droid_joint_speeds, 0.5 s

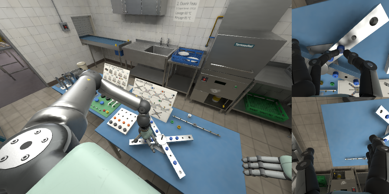R joints 139 62 -133 131 -78 17 62, 396 -323 336, 0 0 -100, 0 100 0, 126, tips 0 -75 145, 23 74 147, 0 74 147, -23 74 147. L joints 83 46 -115 120 -62 -17 56, 379 190 94, -2 -7 -100, 24 97 -7, 8, tips 0 16 143, 23 -95 136, 0 -9 144, -23 -94 136. Torso joints 914. Base. Head 30 43. Camera 126 41 786, 63 37 -69, 50 -86 0

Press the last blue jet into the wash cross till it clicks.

[0.00, 0.00, 0.00, 0.00, 0.00, 0.00, 0.00, 0.00, 0.000, 0.000, 0.000, 0.000, 0.000, 0.000, 0.000, 0.000, 0.000, 0.000, 0.000, 0.000, -0.04, 0.01, -0.01, -0.03, 0.05, -0.03, -0.05, 1.00, 0.000, -0.006, 0.001, 0.000, 0.000, 0.000, 0.000, 0.003, 0.003, 0.000, -0.002, -0.002, 0.000, 0.000, 0.000, 0.000, 0.00, 0.00]
